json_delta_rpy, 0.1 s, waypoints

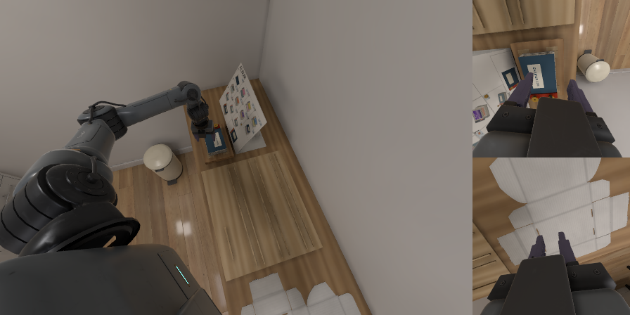R 139 -358 160, 3 -20 -98, -55 -82 15, 30. L 395 474 178, 0 0 -100, -74 67 0, 70. Base. Head 47 66. Camera 201 43 942, 28 30 -91, 73 -68 0

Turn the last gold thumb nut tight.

{"done": true}
